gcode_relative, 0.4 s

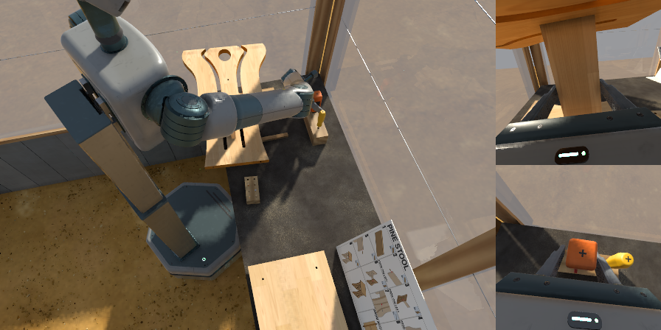R 769 -153 840, 50 -29 -82, -51 -86 -1, 66. L 408 69 901, 83 -56 -5, -55 -83 8, 100. Base. Camera -110 -730 2099, 29 39 -88, 75 -66 -5

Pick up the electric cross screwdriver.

T1 G91 G1 X0.3 Y0.0 Z2.0 A-0.2 B-0.1 C0.3 S31.7
T2 G91 G1 X0.0 Y0.0 Z0.0 A0.0 B0.0 C0.0 S89.6
